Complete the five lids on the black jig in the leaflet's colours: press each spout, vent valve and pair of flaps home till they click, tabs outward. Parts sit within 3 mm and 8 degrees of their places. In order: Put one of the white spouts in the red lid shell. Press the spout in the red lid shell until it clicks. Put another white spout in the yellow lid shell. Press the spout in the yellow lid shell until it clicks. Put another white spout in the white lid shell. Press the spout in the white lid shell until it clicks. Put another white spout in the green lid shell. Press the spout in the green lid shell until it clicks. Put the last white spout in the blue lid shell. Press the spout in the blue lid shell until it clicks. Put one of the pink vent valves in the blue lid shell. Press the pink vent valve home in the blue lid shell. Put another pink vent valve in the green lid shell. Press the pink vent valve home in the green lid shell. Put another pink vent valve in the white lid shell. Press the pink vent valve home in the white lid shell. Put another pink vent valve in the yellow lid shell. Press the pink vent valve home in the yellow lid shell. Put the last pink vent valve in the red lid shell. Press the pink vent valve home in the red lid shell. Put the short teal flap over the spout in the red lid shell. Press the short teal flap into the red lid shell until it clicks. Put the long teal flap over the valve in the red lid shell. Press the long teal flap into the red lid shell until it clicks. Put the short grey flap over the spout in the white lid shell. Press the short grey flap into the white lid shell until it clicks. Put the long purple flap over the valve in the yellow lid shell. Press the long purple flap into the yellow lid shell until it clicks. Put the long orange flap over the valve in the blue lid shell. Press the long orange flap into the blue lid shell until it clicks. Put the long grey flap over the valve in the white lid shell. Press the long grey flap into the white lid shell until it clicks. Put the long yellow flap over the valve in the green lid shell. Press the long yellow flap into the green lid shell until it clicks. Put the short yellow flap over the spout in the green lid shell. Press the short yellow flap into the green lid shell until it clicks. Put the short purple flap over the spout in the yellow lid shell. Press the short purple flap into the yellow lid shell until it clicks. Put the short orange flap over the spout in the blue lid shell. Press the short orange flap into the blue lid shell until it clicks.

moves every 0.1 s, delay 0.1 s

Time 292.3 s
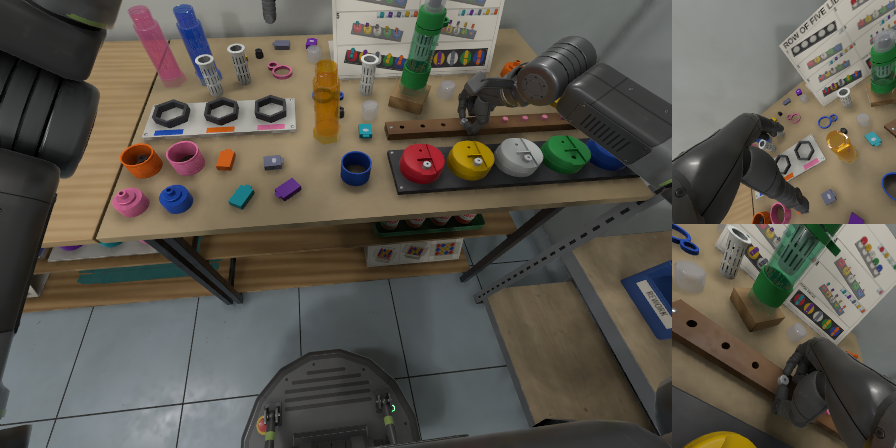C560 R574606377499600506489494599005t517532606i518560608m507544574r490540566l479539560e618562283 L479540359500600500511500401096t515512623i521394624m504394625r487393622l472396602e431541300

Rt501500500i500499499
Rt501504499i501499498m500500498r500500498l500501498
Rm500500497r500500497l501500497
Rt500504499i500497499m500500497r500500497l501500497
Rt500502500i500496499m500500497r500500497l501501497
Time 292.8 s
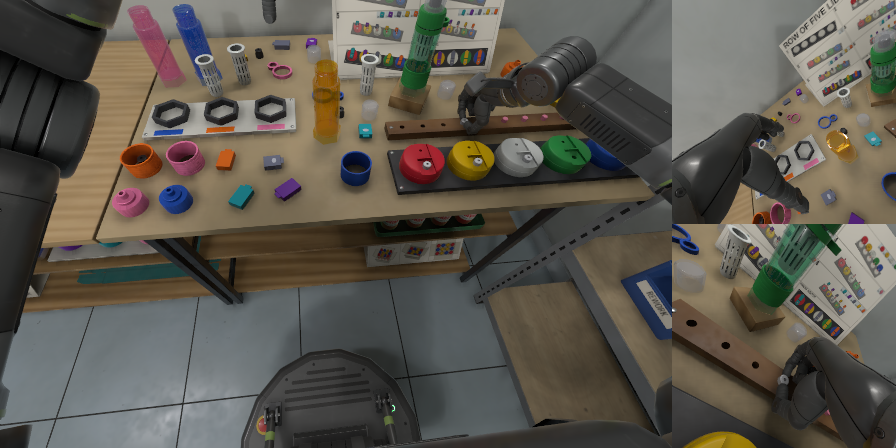C560 R574606377499600506489494599004t518533605i519559607m507544572r490540564l479539557e618562283 L479540359500600500511500401096t515512623i521394624m504394625r487393622l472396602e431541300

Rm500500497r500500497l500500498
Rt500502499m500500497r500500497l500500498
Rm500500497r500500497l500501498
R499495500e499495502
R499488500m500500497r500501498l500501499
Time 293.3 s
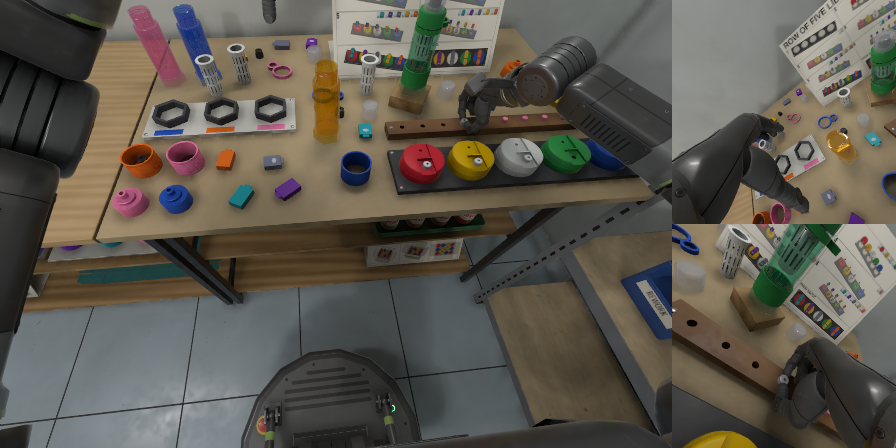C560 R574606377499600506489494599003t518533606i518559608m507544567r490540559l479540553e618562283 L479540359500600500511500401096t515512623i521394624m504394625r487393622l472396602e431541300

R500475499
R502462497
R511457491m500501499r500501499l500501499
R526461482
R538468474
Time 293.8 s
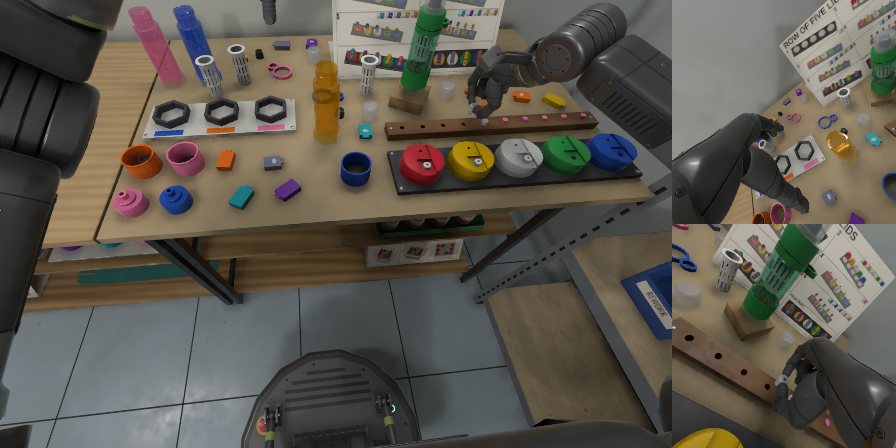C560 R577592375499600506489494599003t518533606i518559608m507544565r490541558l478541552e622556280 L479540359500600500511500401096t515512623i521394624m504394625r487393622l472396602e431541300

R544473471
R545480470
R545491469
R546503469
R544514470
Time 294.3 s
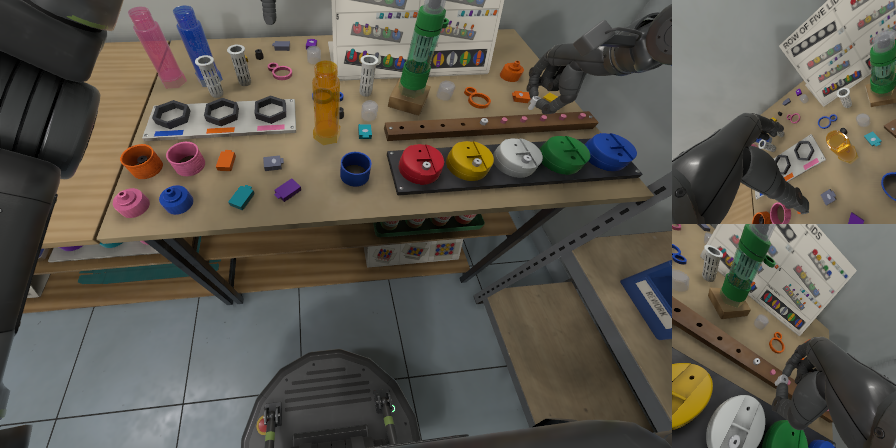C560 R599583361499600506489494599004t518533606i518559608m507545564r490542557l478542552e632552260 L479540360500600500511500401096t515512623i521394624m504394625r487393622l472396602e431541300

R541520472
R535521476499501500500
R527517481
R519513487
R510507492
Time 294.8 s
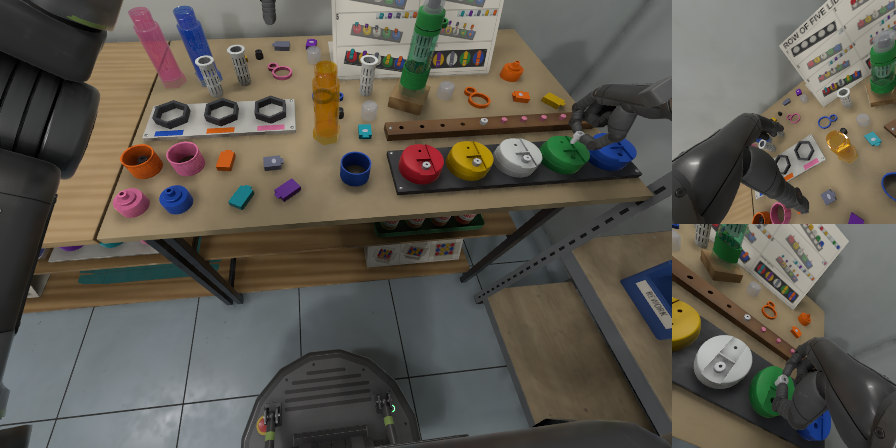C560 R617592350499600506490494599004t518533606i518559608m507545564r490542557l478542552e636549246 L478540360500600500511500401096t515512623i521394624m504394625r487393622l472396602e431541300

R504502496
hold
hold
hold
R499504498
R499510498
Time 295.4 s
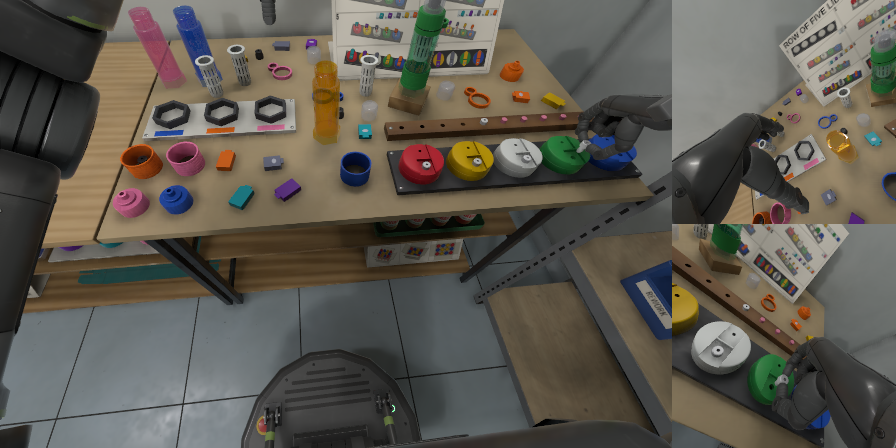C560 R620594348499600506490494599004t518533606i518559608m507545564r490542557l478542552e636549244 L478540360500600500511500401096t515512623i521394624m504394625r487393622l472396602e431541300

R500512498
R500509498
hold
R499500499
hold
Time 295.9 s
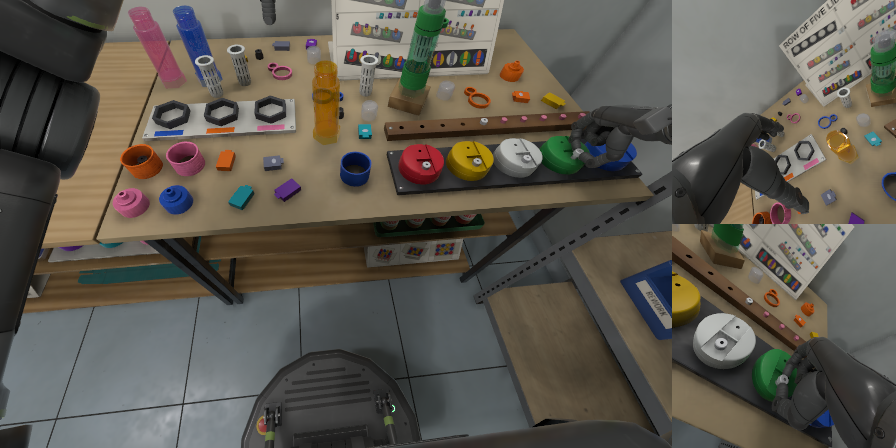C560 R620599348499600505490494599004t518533606i518559608m507545564r490542557l478542552e636549244 L478540360500600500511500401096t515512623i521394624m504394625r487393622l472396602e431541300

hold
R499500499
R499502499t499501499i501497498
Ri500499500
Rt500499500i500501500
Ri500501500
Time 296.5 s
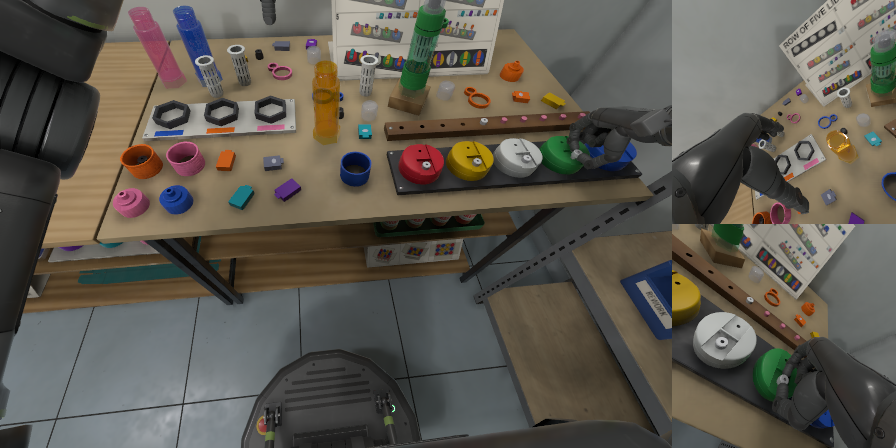C560 R620599348499600506490494599004t517533606i518560608m507545564r490542557l478542552e636549244 L479540360500600500511500401096t515512623i521394624m504394625r487393622l472396602e431541300

Rt501497500i500502500
Rt500497501i499503500
Rt500495500i499506500m500500502r500500501l500499501
Rt499497500i499506500m500499505r500498503l500498504
Rt499499500m500499507r500499506l500499503
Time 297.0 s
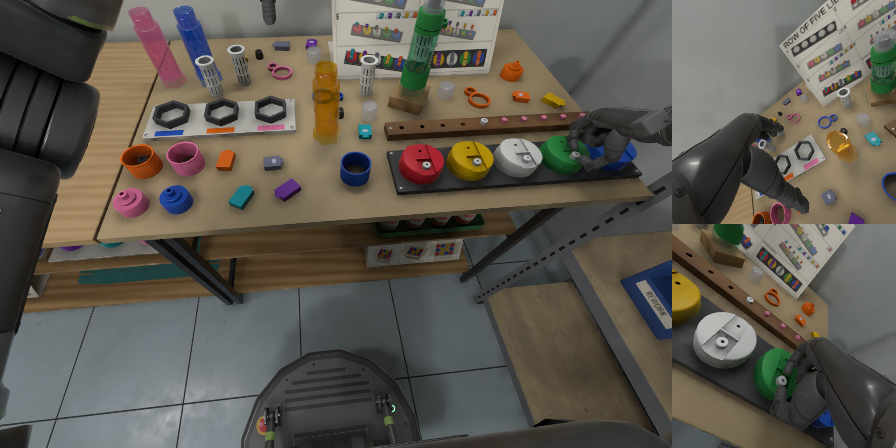C560 R620599348499600505490494599012t518528606i518565607m507544567r490541559l478540553e636549244 L479540360500600500511500401096t515512623i521394624m504394625r487393622l472396602e431541300

Rt500501500l500500503
R499498499m499500504r500500504l500500503
R499494499m499500503l500500502
R499490498r500500502l500500502
R500490494i500499500m500500501l501499502
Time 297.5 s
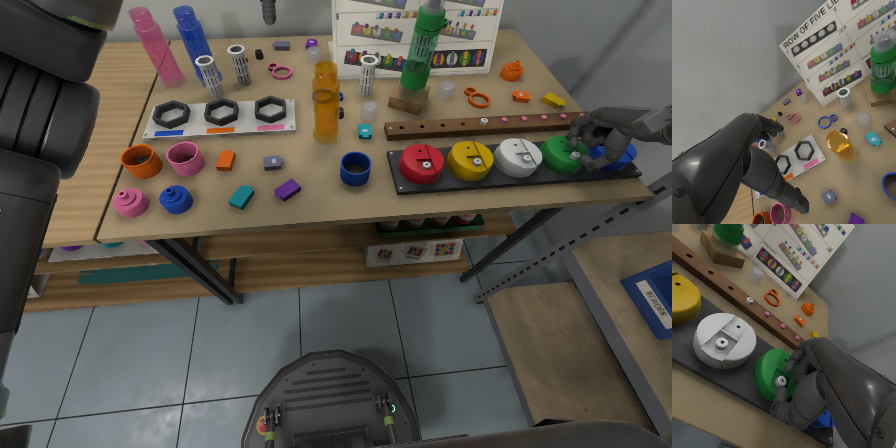C560 R620598348499600505490495599012t518529606i517567608m506544574r490540565l478540558e636549244 L479540360500600500511500401096t515512623i521394624m504394625r487393622l472396602e431541300

R500494489
R500498488
R499501490i500499500
R499505494501500500500
R499508497
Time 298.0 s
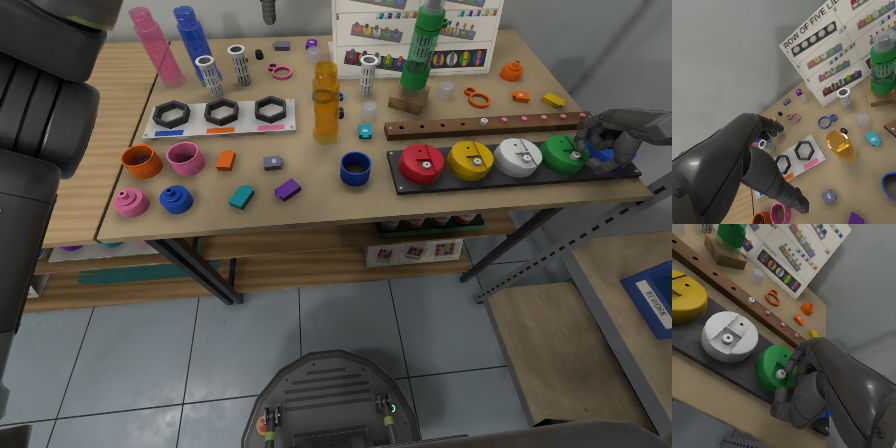C560 R620598344499600506490494599011t518529606i517566608m506543574r490540566l479539559e637547240 L478540360500600500511500401096t515512623i521394624m504394625r487393622l472396602e431541300

R500509499
R499508499
R499507499
hold
Ri500501503
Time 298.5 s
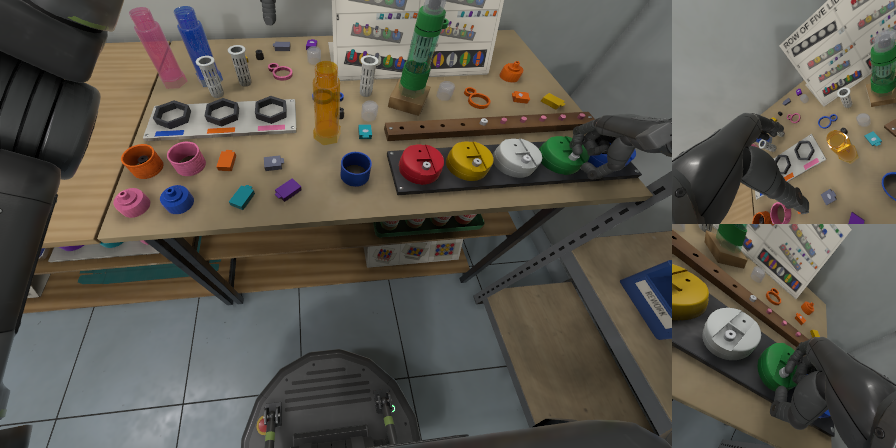C560 R620600344499600508490492599010t518529606i518564605m506543574r490540566l479539559e637547240 L479540360500600500511500401096t515512623i521394624m504394625r487393622l472396602e431541300

Ri499502504
hold
R499502497i499503505
R500495497
R494490503
R485487514i499503503
R474488525i500500499
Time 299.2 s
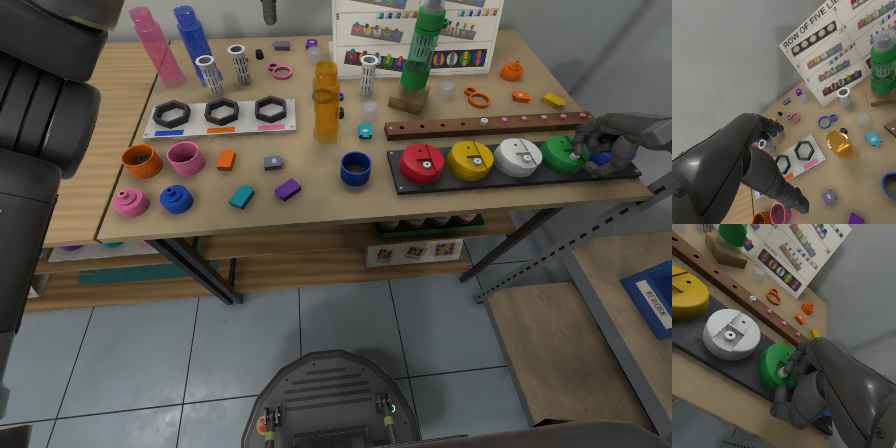C560 R619598345499600506490493599012t518529606i517567610m506544574r490540566l479539559e637548242 L479540360500600500511500401096t515512623i521394624m504394625r487393622l472396602e431541300

R466493533i500499498
R461497537e489514546
R460498538i500499499
R461497538
R461498537
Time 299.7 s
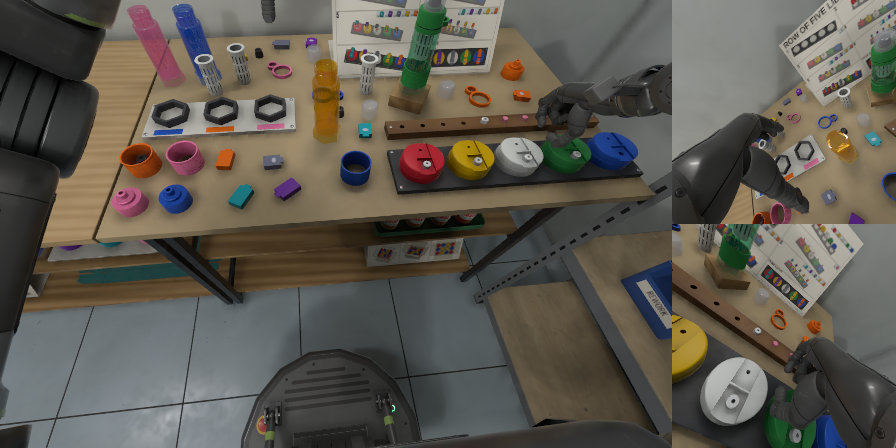C560 R601595362499600506490494599011t518529606i517566608m506544574r490540566l479539559e631554264 L479540359500600500511500401096t515512623i521394624m504394625r487393622l472396602e431541300

R463498535
R467499531
R476502522
R486507512
R494507504
